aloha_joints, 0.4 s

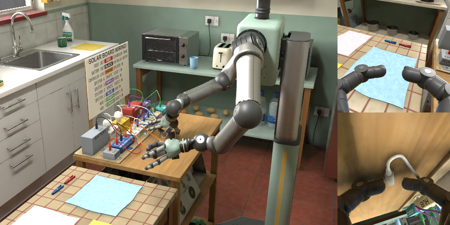R joints 29 5 -65 77 -14 -99 65, 508 -37 14, 32 -44 -84, 95 19 26, 20, tips 0 -20 129, 23 103 129, 0 18 130, -23 103 129. L joints -30 66 -40 115 67 -18 136, 426 457 158, 94 26 -21, 27 -96 -1, 20, tips 0 20 129, 23 -100 131, 0 -18 131, -23 -102 129. Torso joints 853. Base. Camera -149 1865 947, 30 -88 -37, -95 -32 1
[-0.527, 1.144, -0.696, 2.004, 1.167, -0.308, 2.382, 0.16, 0.000, 0.020, 0.129, 0.023, -0.100, 0.131, 0.000, -0.018, 0.131, -0.023, -0.102, 0.129, 0.509, 0.090, -1.131, 1.338, -0.242, -1.734, 1.126, 0.16, 0.000, -0.020, 0.129, 0.023, 0.103, 0.129, 0.000, 0.018, 0.130, -0.023, 0.103, 0.129, 0.853, 0.000, 0.000, 0.000]

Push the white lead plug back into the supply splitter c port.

[-0.524, 1.144, -0.696, 2.001, 1.161, -0.310, 2.384, 0.16, 0.000, 0.020, 0.129, 0.023, -0.103, 0.128, 0.000, -0.018, 0.131, -0.023, -0.102, 0.129, 0.514, 0.082, -1.149, 1.294, -0.233, -1.697, 1.137, 0.16, 0.000, -0.021, 0.129, 0.023, 0.103, 0.129, 0.000, 0.018, 0.130, -0.023, 0.102, 0.129, 0.852, 0.000, 0.000, 0.000]
